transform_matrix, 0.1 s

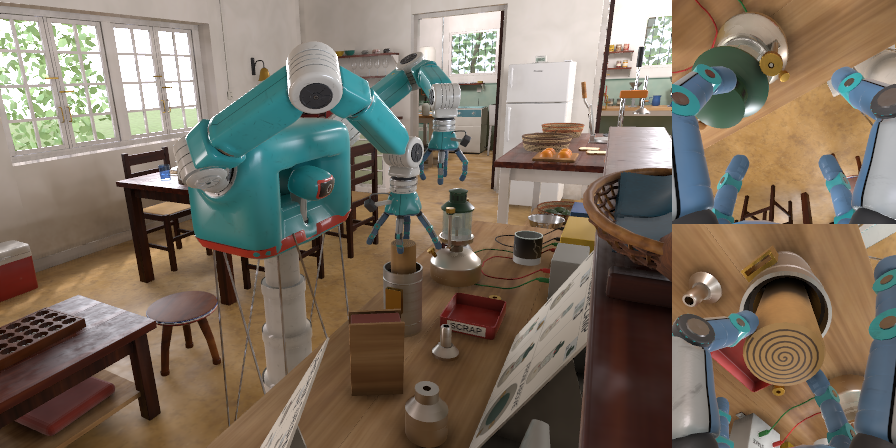R 373 3 219, 0 1 -100, -26 97 1, 54, tips 0 -33 123, 80 0 120, 0 34 123, -80 0 120. L 355 291 321, 0 0 -100, 26 -97 0, 89, tips 0 51 123, 51 0 123, 0 -51 123, -51 0 123. Base. Camera 813 -929 587, -53 79 -29, 84 55 -4
right matrix: -0.967 -0.256 0.000 0.373 -0.256 0.967 0.007 0.003 -0.002 0.007 -1.000 0.219; gripper: 0.054; thumb: 0.000 -0.033 0.123; index: 0.080 0.000 0.120; middle: 0.000 0.034 0.123; ring: -0.080 0.000 0.120
left matrix: 0.966 0.259 -0.002 0.355 0.259 -0.966 0.001 0.291 -0.002 -0.001 -1.000 0.321; gripper: 0.089; thumb: 0.000 0.051 0.123; index: 0.051 0.000 0.123; middle: 0.000 -0.051 0.123; ring: -0.051 0.000 0.123
base: 0.000 0.000 0.000

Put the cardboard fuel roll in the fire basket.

right matrix: -0.967 -0.255 0.003 0.373 -0.255 0.967 0.009 0.004 -0.005 0.008 -1.000 0.187; gripper: 0.039; thumb: 0.000 -0.026 0.121; index: 0.079 0.000 0.120; middle: 0.000 0.023 0.120; ring: -0.079 0.000 0.120
left matrix: 0.966 0.260 -0.002 0.355 0.260 -0.966 0.001 0.292 -0.002 -0.001 -1.000 0.321
